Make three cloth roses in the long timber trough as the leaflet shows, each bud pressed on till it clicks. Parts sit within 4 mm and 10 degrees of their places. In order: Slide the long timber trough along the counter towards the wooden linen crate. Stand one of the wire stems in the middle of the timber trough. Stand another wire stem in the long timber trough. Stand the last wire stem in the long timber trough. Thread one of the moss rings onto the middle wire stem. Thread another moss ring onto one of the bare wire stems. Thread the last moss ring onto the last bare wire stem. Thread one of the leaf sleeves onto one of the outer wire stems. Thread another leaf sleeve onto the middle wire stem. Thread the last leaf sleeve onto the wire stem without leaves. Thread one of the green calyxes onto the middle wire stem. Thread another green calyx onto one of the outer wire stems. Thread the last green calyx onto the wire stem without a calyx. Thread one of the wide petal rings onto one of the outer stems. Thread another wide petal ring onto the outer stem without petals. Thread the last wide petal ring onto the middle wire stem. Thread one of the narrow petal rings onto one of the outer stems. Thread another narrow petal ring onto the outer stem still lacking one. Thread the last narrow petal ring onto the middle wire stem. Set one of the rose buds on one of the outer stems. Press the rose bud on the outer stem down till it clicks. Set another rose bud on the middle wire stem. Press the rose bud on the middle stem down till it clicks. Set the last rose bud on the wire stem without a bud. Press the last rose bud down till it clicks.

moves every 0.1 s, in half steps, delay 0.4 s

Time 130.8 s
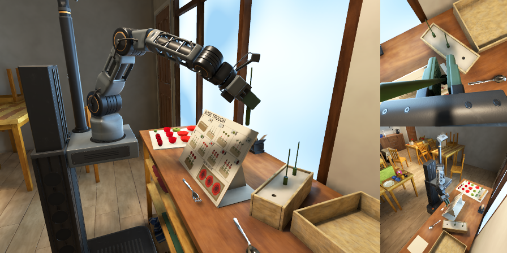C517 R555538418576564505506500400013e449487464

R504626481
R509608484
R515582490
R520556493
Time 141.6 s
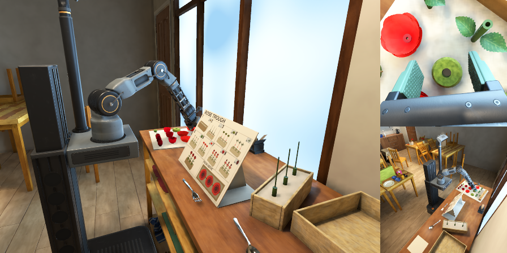C517 R513614615530577557589500454072e457513546

R500510500
R500510500
R500510500
R500510500
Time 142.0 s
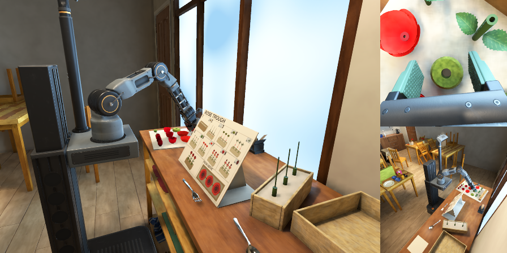C517 R513617615530577557589500454072e458515546

R500512500
R500512500
hold
hold
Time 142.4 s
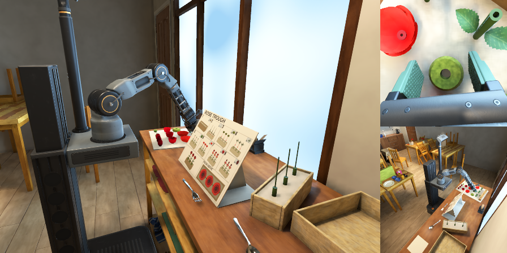C517 R513619615530577557589500454072e458517546

hold
R500500500500500500460
R500500500500500500460
R500500500500500500460
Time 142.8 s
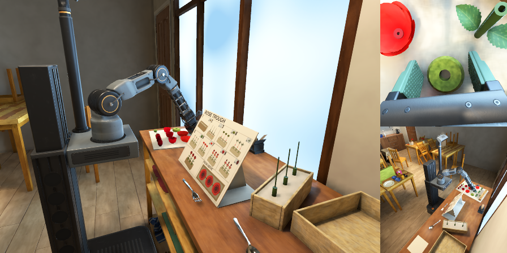C517 R513621615530577557589500454072e459518547

R500500500500500500460
R500500500500500500460
R500500500500500500490
R500500500500500500490
R500500500500500500490
